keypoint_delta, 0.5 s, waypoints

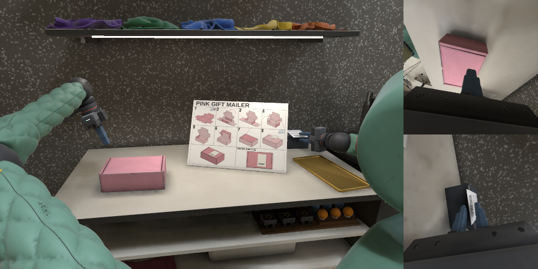R 495 428 1239, -44 17 88, -7 -98 16, 19. L -363 345 946, 34 94 3, -10 0 100, 0. Base. Camera 505, 0 32 95, 100 0 0

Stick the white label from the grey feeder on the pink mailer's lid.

R499498502499496501500506500 L500499499500500505501500496 B500500500
